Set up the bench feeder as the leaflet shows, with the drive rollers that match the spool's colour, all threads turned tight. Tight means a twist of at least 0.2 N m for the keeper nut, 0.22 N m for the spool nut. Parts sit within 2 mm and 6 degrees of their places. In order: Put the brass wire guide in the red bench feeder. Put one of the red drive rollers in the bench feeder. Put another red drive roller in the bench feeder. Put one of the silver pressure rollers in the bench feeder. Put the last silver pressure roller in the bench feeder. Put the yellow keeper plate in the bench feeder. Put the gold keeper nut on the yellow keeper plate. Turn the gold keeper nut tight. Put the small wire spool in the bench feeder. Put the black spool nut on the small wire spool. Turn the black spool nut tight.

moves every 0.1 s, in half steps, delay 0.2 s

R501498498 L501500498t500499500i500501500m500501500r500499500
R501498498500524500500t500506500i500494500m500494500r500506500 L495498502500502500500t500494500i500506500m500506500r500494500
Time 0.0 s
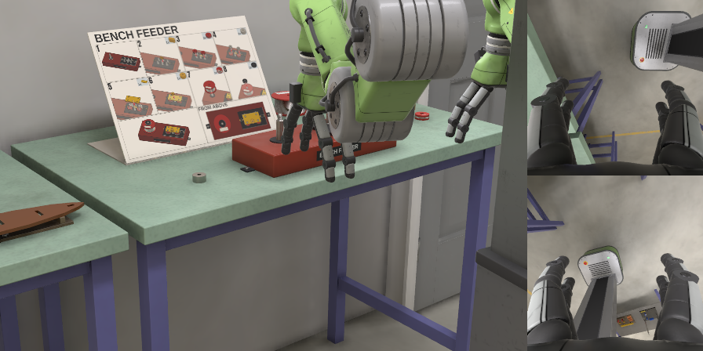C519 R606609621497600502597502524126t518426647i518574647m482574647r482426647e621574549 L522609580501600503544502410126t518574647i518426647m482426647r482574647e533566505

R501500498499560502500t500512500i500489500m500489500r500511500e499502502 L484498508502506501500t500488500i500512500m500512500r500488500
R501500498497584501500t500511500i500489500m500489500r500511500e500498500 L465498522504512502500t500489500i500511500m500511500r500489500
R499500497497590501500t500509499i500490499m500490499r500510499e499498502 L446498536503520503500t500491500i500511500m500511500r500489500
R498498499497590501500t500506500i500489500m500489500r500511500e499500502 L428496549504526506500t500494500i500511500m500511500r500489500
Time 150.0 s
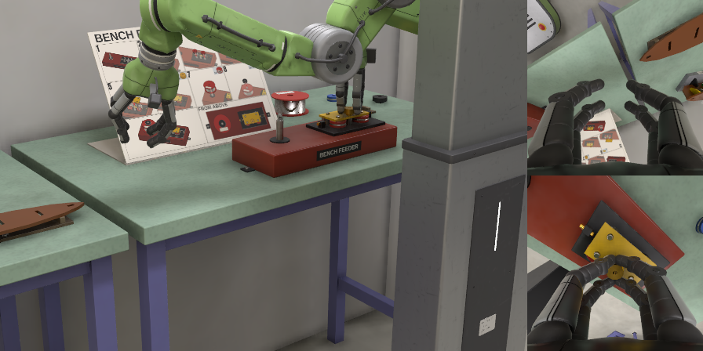C519 R548619702500600500531500595000t519495647i518507646m482505647r482494646e616566666 L445604602473591530405478480030t518523646i518477646m482477647r482523647e528571614

R500498500500610500500t499514493i500481490m500480489r500518490
R500500500500612500500i500481490m500479489r500519490
R500500500500612500500
R500498500500610500500
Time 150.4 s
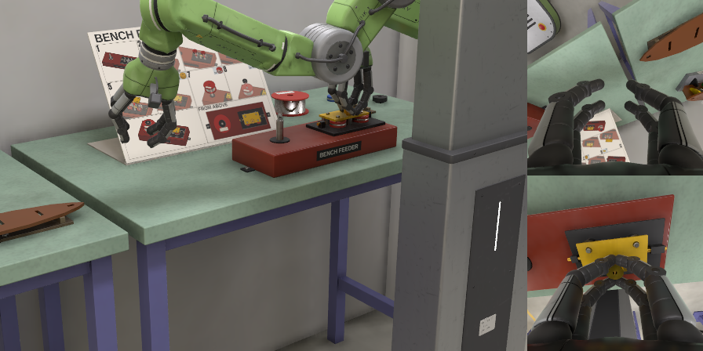C519 R548619702500600500590500544000t519496647i518506646m482505647r482494646e615570667 L445604602473591530405478480030t518523646i518477646m482477647r482523647e528571614

R500498500500610500500
R500500500500610500500
R503500500498610499500
R503500500498610499500t500511494i500484492m500482490r500516492
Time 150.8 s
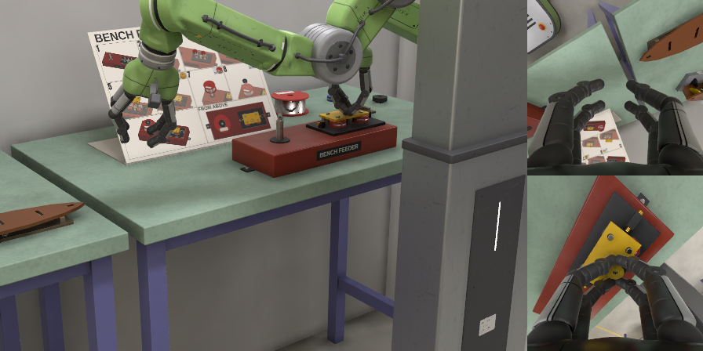C519 R548619702500600500593500464000t519498646i518504645m482503646r482497645e614575667 L445604602473591530405478480030t518523646i518477646m482477647r482523647e528571614

R500500500500612497500i500485492r500515492e496508502
R500500500501612498500e499498502
R501500498500610500500t499512494i500484492m500481490r500516492
R501500498500610500500t499513493m500480489r500516491e500504500
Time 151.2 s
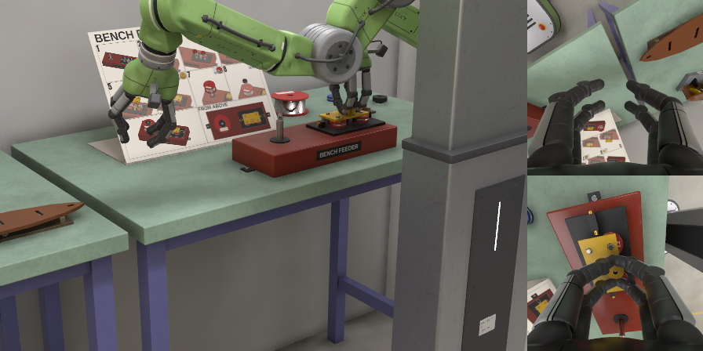C519 R548619702500600500537500407000t519497646i518503645m482504646r482497645e613579668 L445604602473591530405478480030t518523646i518477646m482477647r482523647e528571614

R500500500500610500500e500500500
R500500500500610500500t499512493i500485492m500482490r500514492e500500500
R500500500500612500500m500481490r500515492e500500500
R500500500500612500500t499514493i500484491m500480489r500516492e500500500
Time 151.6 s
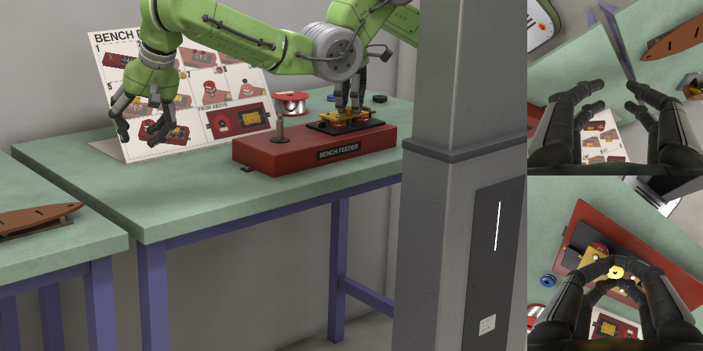C519 R548619702500600500458500409000t519496646i518504645m482504647r482497645e613579668 L445604602473591530405478480030t518523646i518477646m482477647r482523647e528571614

R500500500500610500500e501502498
R500500500500610500500e500502500
R502500501500612500500t500513493i500487493m500481490r500513493e501500498
R503502500500612500500t500511494i500489495m500482491r500511495e501500498
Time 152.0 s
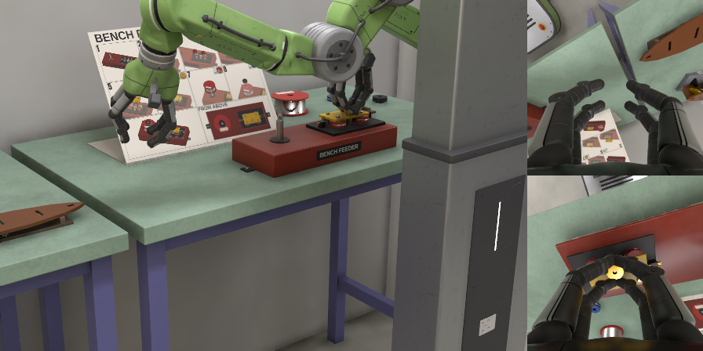C519 R548619702500600500405500469000t519495647i518503645m482506647r482497645e613579668 L445604602472591530405478480030t518523646i518477646m482477647r482523647e528571614

R503500500500610500500e501502498
R501500498500610500500t500512495i500491496m500484492r500509496e500502500
R500500500500612500500
R500500500500604500500t500513494i500489495m500482491r500510495
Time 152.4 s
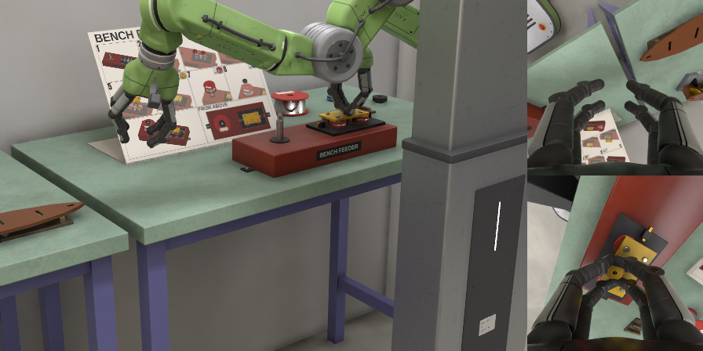C519 R548619702500600500412500548000t519494647i518502644m482506648r482499644e613579668 L445604602472591530405478480030t518523646i518477646m482477647r482523647e528571614

R500500500502566501500t499509495i500493497m500486493r500506497
R502500497500526500500r500507497
Rt499511494i500490495m500482491r500509495
Rt500514493i500486493m500477488r500514493
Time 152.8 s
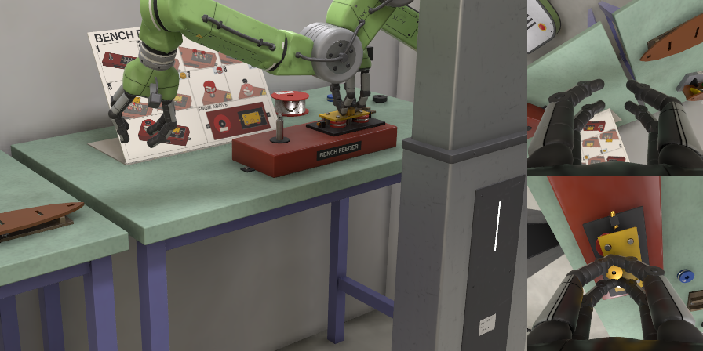C519 R548619702500600501463499593000t519495647i518502644m482507648r482499644e612582668 L445604602473591530405478480030t518523646i518477646m482477647r482523647e528571614

Ri500485492m500476487
Rt500505496i500493496m500486492r500506497
R500498500500498500500t499490499i500510500m500504497r500489501
Rt499481500i500522502m500516498r500477502
R501498498500492500500t499478502i500525503m500517500r500476503
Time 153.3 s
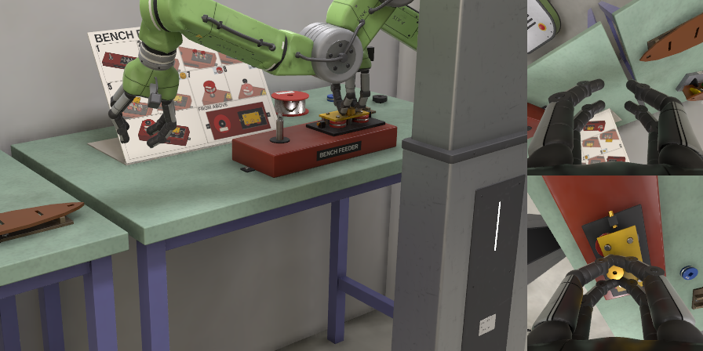C519 R548619702500600500465500594000t519495646i518503645m482508648r482498644e612582668 L445604602473591530405478480030t518523646i518477646m482477647r482523647e528571614

R501500498499460502500t500486501i500518502m500514501r500480502
R503500500499426502500t500495500i500507500r500492500
R502500501502412501500i500501500r500499500
R502500501502408501500t500501500
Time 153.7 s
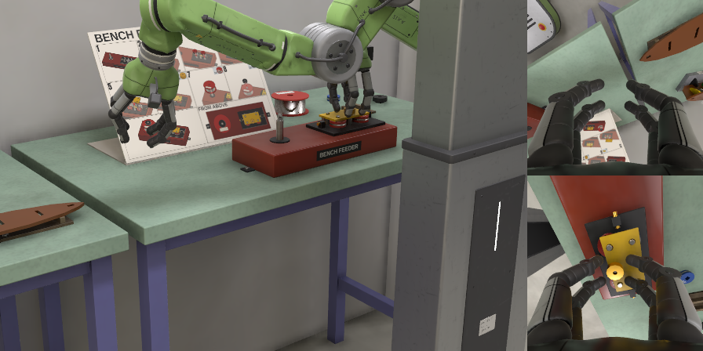C519 R548619702500600500453500588035t518474647i518525647m482523647r482475647e613581668 L445604602473591530405478480030t518523646i518477646m482477647r482523647e528571614

R500500500500408500500
R501500498500408500500
R503500500500408500500
R502500501500408500500
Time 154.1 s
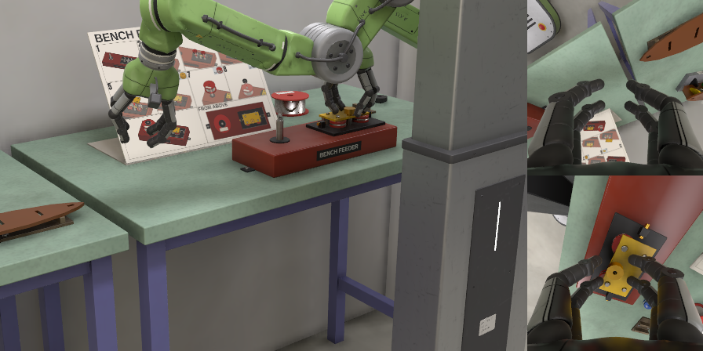C519 R548619702500600500408500540036t518474647i518526647m482526647r482474647e614578667 L445604602473591530405478480030t518523646i518477646m482477647r482523647e528571614

R502500501500406500500i500495499
R502502501500412500500i500491499r500510499
R500502503502444501500i500487498r500514498e508480496 Le500502500
R499500504505480504500i500494499
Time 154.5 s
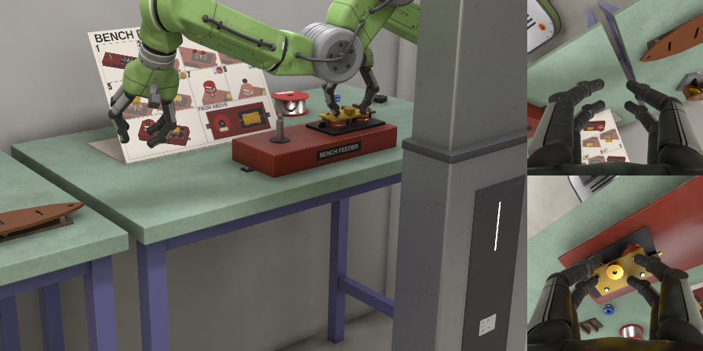C519 R548619702500600500404500473046t518474647i518536648m482526647r482464648e614575667 L445604602472591530405478480030t518523646i518477646m482477647r482523647e528571614

R495500506511496506500i500499500r500502500
R496500509514500508500i500502500r500498500
R494498511516500509500
R497498510514500508500
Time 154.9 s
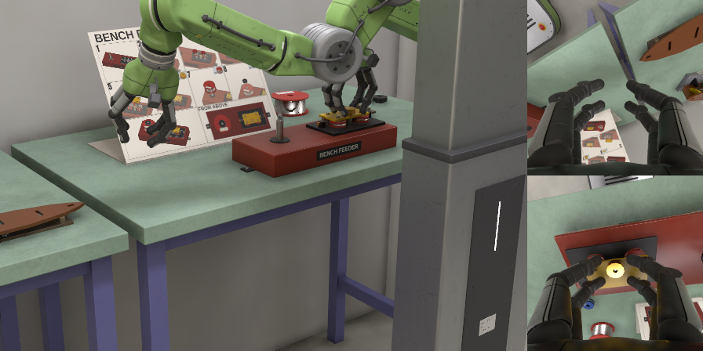C519 R548619703498600503413500450034t518474647i518524646m482526647r482477646e616573666 L445604602473591530405478480030t518523646i518477646m482477647r482523647e528571614

R497500508511500506500e511514498
R498500506506502505500e506514499
Re503510500 Le502494501
R499500502502500501500
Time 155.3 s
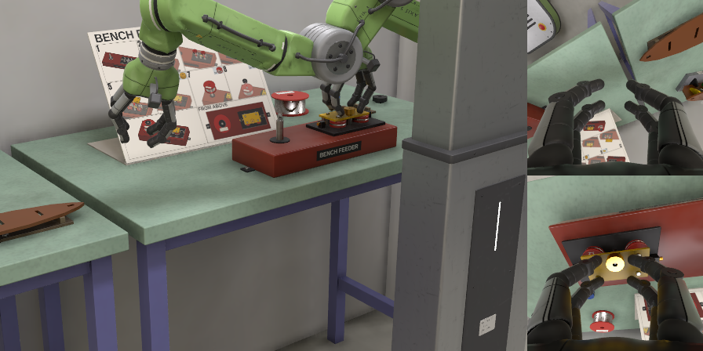C519 R547619705492599513414500450035t518474647i518526646m482526647r482474646e619575665 L445604602472591530405478480030t518523646i518477646m482477647r482523647e528571614

hold
hold
Rt500499500
Ri500501501
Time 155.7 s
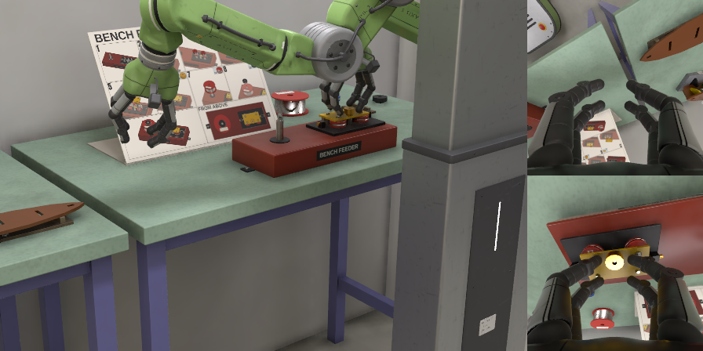C519 R546619706491599515413500450035t518474647i518525646m482526647r482474646e619577665 L445604602473591530405478480030t518523646i518477646m482477647r482523647e528571614

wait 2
R500502500500486500500t500506500i500495500m500494500r500505500
R498502499500474500500t500512500i500490500m500488500r500511500
R500502497500480500500t500512500i500488500m500488500r500511500
Rt500506498i500490497m500490497r500509497
Rt500517492i500476488m500478488r500522489
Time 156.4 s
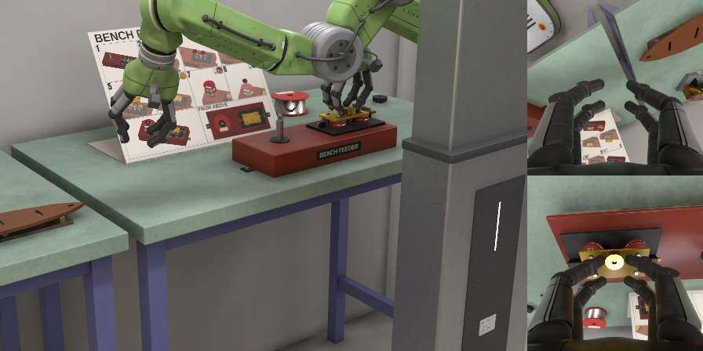C519 R546618705490599514419500441023t518481647i518520647m482519647r482481647e619576665 L445604602473591530405478480030t518523646i518477646m482477647r482523647e528571614

Rt500527485i500463478m500468479r500532480
Rt500528484i500461476m500472481r500528482
Rm500475484
R500500500500502500500i500461476
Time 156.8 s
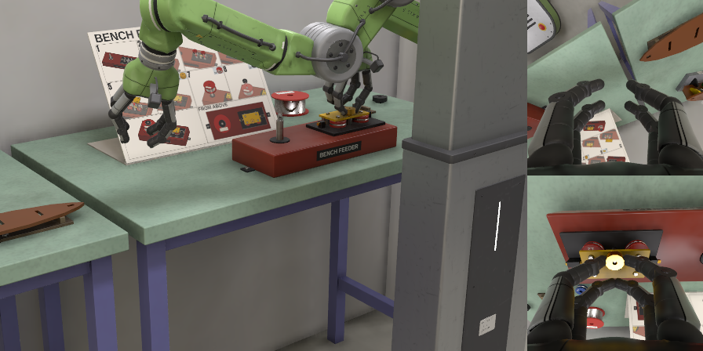C519 R546619705490599513420500440018t518483646i518517646m482504640r482495641e620576665 L445604602473591530405478480030t518523646i518477646m482477647r482523647e528571614

R502500501500512500500
R504500501502522501500t500525487i500464479m500479487r500522487
R504498501502528501500t500520491i500470485m500484492r500516492
R503500502500530500500t501523489i500466482m500481489r500520489
R503500502500530500500t501526486i500463478m500477485r500523485
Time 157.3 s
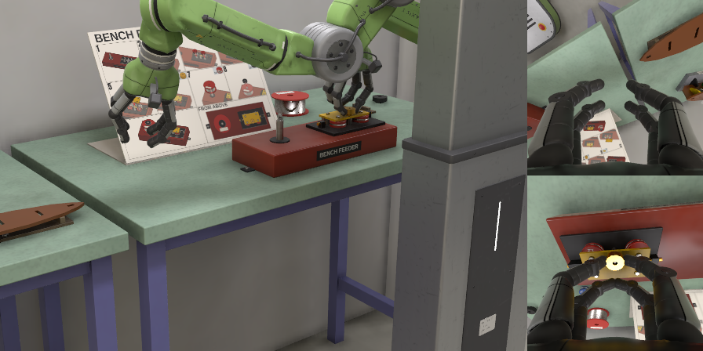C519 R546619706490598514416500446018t518483645i518517645m482504640r482494641e620577665 L445604602472591530405478480030t518523646i518477646m482477647r482523647e528571614

R504500501500528500500t501528485i500461477m500475484r500525484
R504500501500528500500
R504500501500530500500
R504500501500530500500
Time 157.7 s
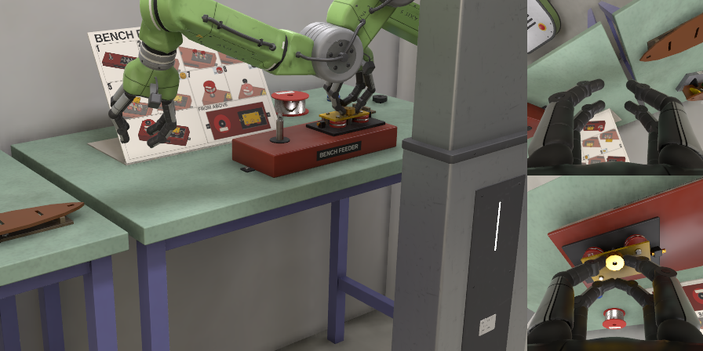C519 R547619706494598516406500465018t517483646i518517645m482504641r482494641e619577666 L445604602472591530405478480030t518523646i518477646m482477647r482523647e528571614

R504500501500530500500
R504500501500532500500
R504500501500530500500
R502500501500522500500
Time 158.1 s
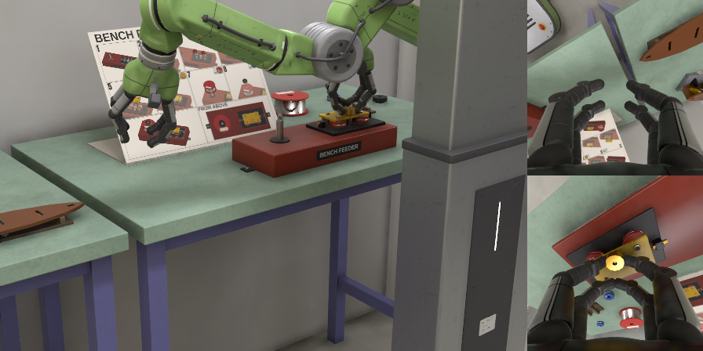C519 R548619706497598517401500485018t517483646i518517645m482504641r482494641e618578667 L445604602473591530405478480030t518523646i518477646m482477647r482523647e528571614

R502500501500514500500t502528485i499461477
Ri499461477
Ri499462477
Ri498462477
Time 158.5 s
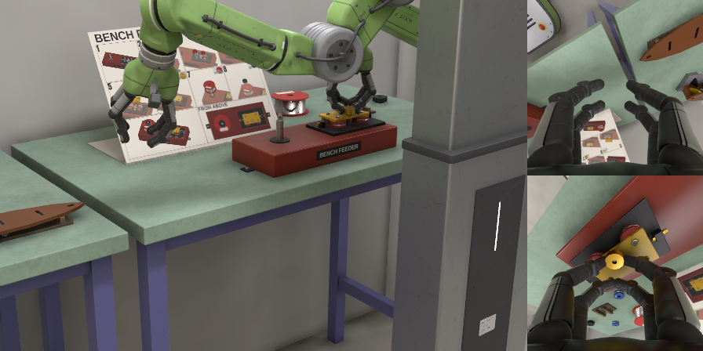C519 R548619707500598518400499500018t517483646i518517645m482504641r482494641e617578667 L445604602472591530405478480030t518523646i518477646m482477647r482523647e528571614

Ri498462477
Rt501521490i499470485m500481489r500519489
Rt500508497i499489496m500493497r500507497
Rt500499500i500500501m500501500r500499500
Rt500499500i500501500
Rt500499500i500502500m500501500r500499500
Rt500499500i500502500m500501500r500499500
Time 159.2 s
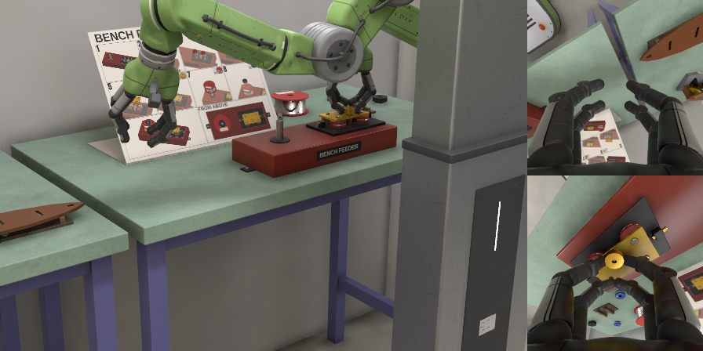C519 R548619707500598518400499502020t517481646i518518646m482505642r482493642e617578667 L445604602472591530405478480030t518523646i518477646m482477647r482523647e528571614

Rt501496500i500505500m500507501r500493501
R501500498t501494500i500507500m500513503r500488503
Rt501496500i500508501m500514504r500487504
Rt500499500i500507501m500511503r500490503
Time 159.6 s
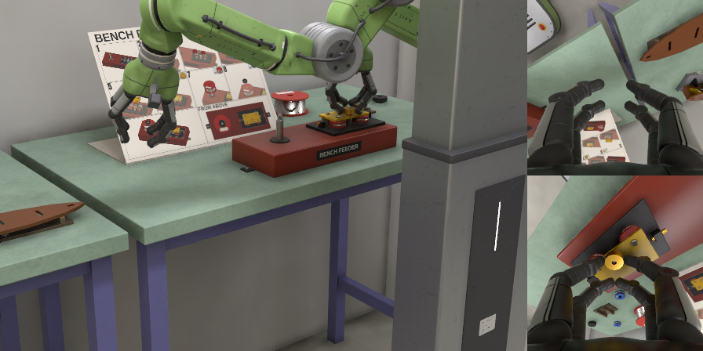C519 R548619706500598517400499502026t517478646i518520646m482508642r482490642e617578667 L445604602473591530405478480030t518523646i518477646m482477647r482523647e528571614

Rt500501500i500505501m500507502r500494502
Ri500504501
Rr500498501
hold
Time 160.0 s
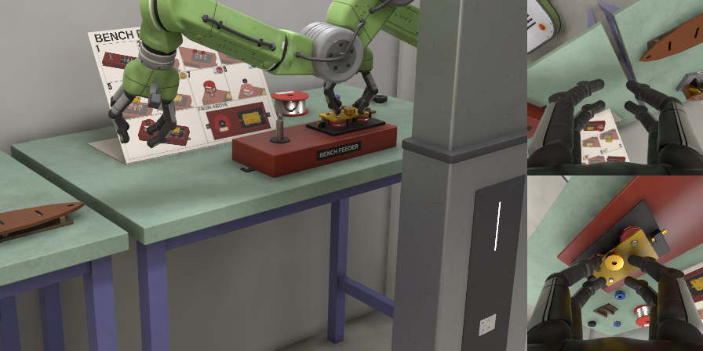C519 R548619706500598517400499501036t518474646i518526646m482523646r482477646e617578667 L445604602473591530405478480030t518523646i518477646m482477647r482523647e528571614

Rm500501500
Ri500502501
R500500500500496500500
R500500500500494500500
R500500500500488500500i500501501
R500500500500482500500
R498500499501476498500i500500501
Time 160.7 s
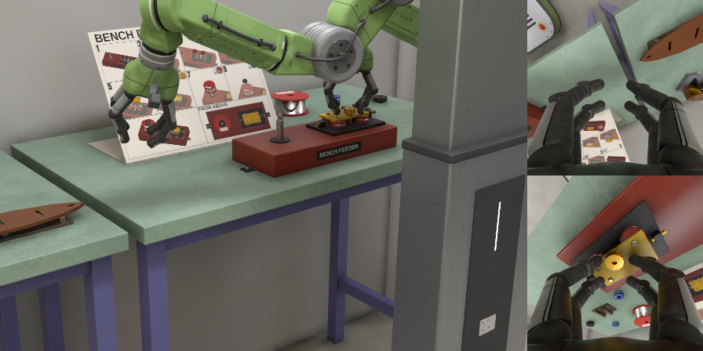C519 R548619706499599517400499499036t518475646i518527647m482525646r482475647e617578667 L445604602473591530405478480030t518523646i518477646m482477647r482523647e528571614

R498500499501472498500
R498500499500474500500i500499500
R498500499500478500500i500499500
R501500498500484500500
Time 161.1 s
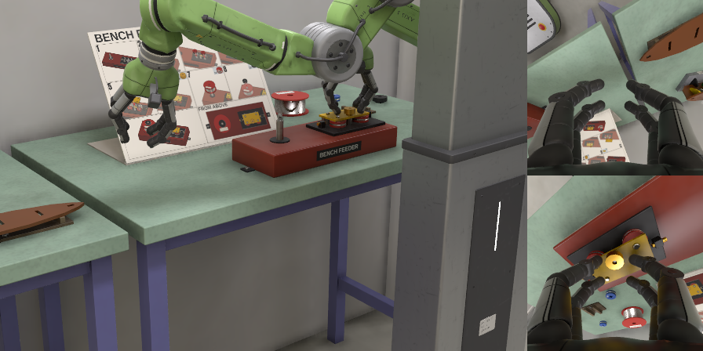C519 R548618706497598517402500482037t518475646i518528647m482525646r482475647e618578667 L445604602473591530405478480030t518523646i518477646m482477647r482523647e528571614

R500498500500490500500i500499500
Ri500498500
R500500500
hold
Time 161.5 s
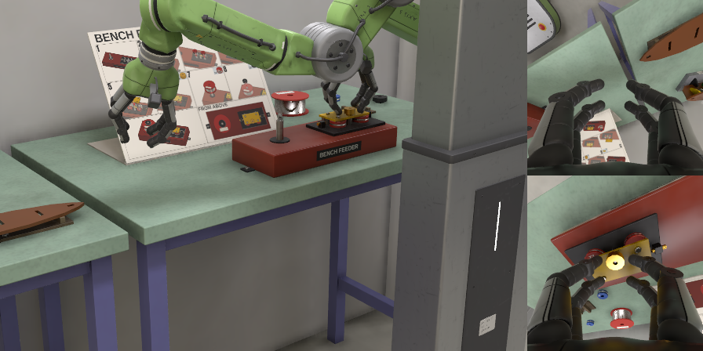C519 R547618706495599516404500470036t518475646i518527647m482525646r482475647e618578666 L445604602473591530405478480030t518523646i518477646m482477647r482523647e528571614

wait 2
Rt500505500i500493499m500495500r500506499
Rt500511500i500488499m500489500r500512499
Rt500508500i500492499m500492500r500508500
Rt500506498i500489497m500490497r500511497
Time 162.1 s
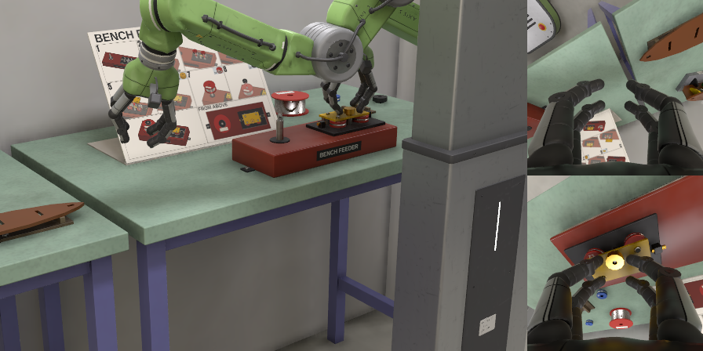C519 R547618706495599516405500470028t518478646i518522647m482523646r482478646e618578666 L445604602473591530405478480030t518523646i518477646m482477647r482523647e528571614

Rt500517492i500473487m500477489r500523489
Rt500527485i500460476m500466479r500534478
Rt500528485i500459474m500472481r500528481
Rt500530484i500457473m500472482r500528482
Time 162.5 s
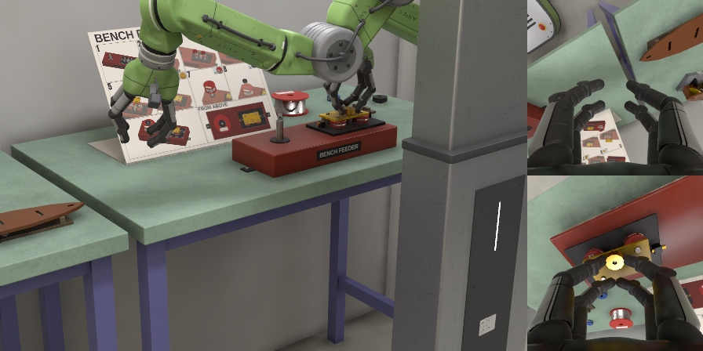C519 R547618706495599516405500470019t518482646i518518646m482506642r482495642e618578666 L445604602473591530405478480030t518523646i518477646m482477647r482523647e528571614

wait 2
R503498500500510500500
R504498501500522500500
R504498501500526500500
R504498501500526500500
